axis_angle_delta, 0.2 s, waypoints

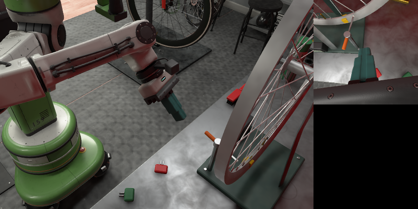R 789 100 1148, 66 13 -73, 20 -98 0, 0. Camera 1066 -302 1662, -47 53 -70, 72 69 4

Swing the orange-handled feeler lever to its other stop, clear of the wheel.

position: 0.5 0.8 -2.0
